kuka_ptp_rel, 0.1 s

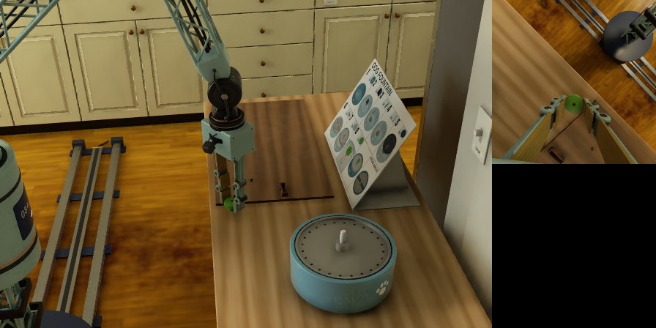R joints 5 44 116 0 20 -41, 712 -58 57, 1 0 -100, -59 81 -1, 43. Torso joints 214. Base. Camera 649 -1434 1079, 6 83 -55, 99 -10 -3

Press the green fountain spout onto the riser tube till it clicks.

PTP_REL {A1 0.99, A2 -0.40, A3 -1.89, A4 -0.02, A5 2.28, A6 -0.98}
GRIP(33.6)
